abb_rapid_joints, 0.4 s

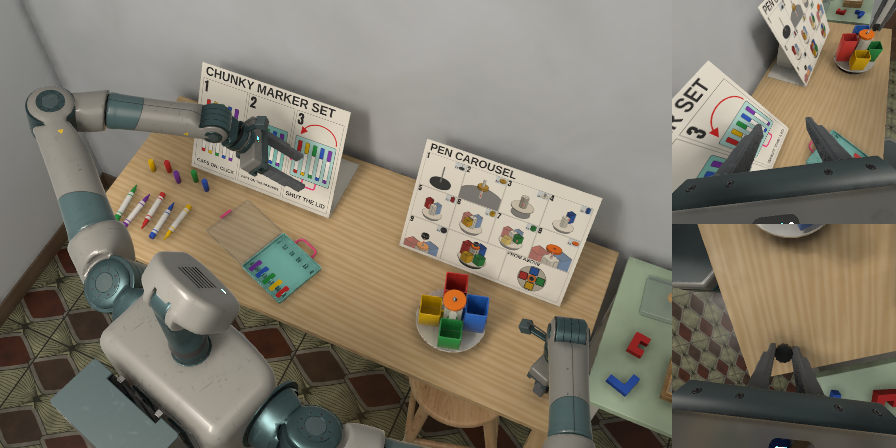R joints 67 61 -77 93 -101 83 -52, 594 -453 34, 0 0 -100, 99 -11 0, 30. L joints 114 69 -122 122 -93 38 7, 598 279 213, 45 -46 -76, -72 -70 0, 80. Torso joints 671. Base. Camera -187 -591 1775, 39 38 -84, 65 -76 -4
T_ROB_R: MoveAbsJ [66.8,61.1,-76.7,93.1,-101.5,83.3,-52.0], vmax, fine, tool0;
T_ROB_R: g_MoveTo 30.1;
T_ROB_L: MoveAbsJ [114.4,69.0,-122.4,121.7,-92.5,37.5,7.1], vmax, fine, tool0;
T_ROB_L: g_MoveTo 79.8;
Set_torso [670.5];
Set_base [0.0,0.0,0.0];

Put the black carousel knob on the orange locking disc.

T_ROB_R: MoveAbsJ [75.4,59.0,-74.9,98.5,-97.2,93.8,-59.2], vmax, fine, tool0;
T_ROB_R: g_MoveTo 20.3;
Set_base [-0.1,0.0,0.0];
